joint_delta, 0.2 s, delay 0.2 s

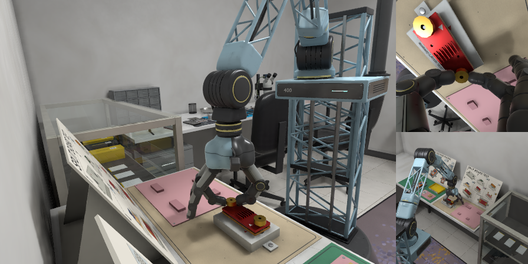R joints -18 53 -12 94 17 35 42, 766 121 39, 1 1 -100, 71 -71 0, 20, tips 0 -23 157, 30 95 175, 0 20 159, -30 95 175. Torso joints 566. Camera 1173 480 357, -64 -73 -24, -74 67 -6

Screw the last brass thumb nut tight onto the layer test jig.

R422520391499639528865485t500504498i500500500m500492497r500500500
